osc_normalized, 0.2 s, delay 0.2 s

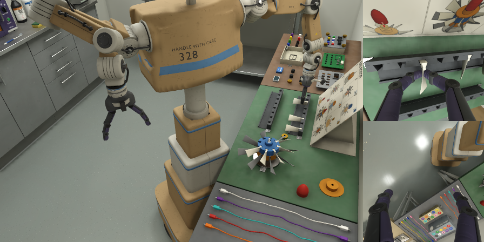R 272 -384 1167, 0 0 -100, 0 100 0, 126, tips 0 -74 146, 0 74 147. L 119 575 828, 14 -17 -97, 63 -75 22, 0, tips 0 7 145, 0 -8 145. Base. Camera 1056 -497 1809, -72 28 -63, 42 90 -8

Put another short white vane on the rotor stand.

[0.000, 0.000, 0.000, 0.000, 0.000, 0.000, -1.00, 0.000, 0.000, 0.000, 0.000, 0.000, 0.000, 0.048, -0.126, 0.114, 0.000, 0.000, 0.000, 1.00, 0.000, 0.000, 0.000, 0.000, 0.000, 0.000, 0.000, 0.000, 0.000]
